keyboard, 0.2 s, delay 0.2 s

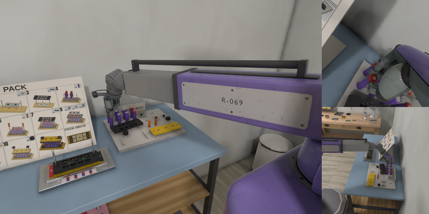R -238 419 815, 0 100 0, -47 0 89, 11, tips 16 36 122, 23 63 123, 7 61 123, -8 31 75, -17 31 66. Base. Camera 1317, 0 42 91, 100 0 0

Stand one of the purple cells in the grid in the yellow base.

> a5 r22 s16 x11 ring 0 -1 -3 little 0 0 -3
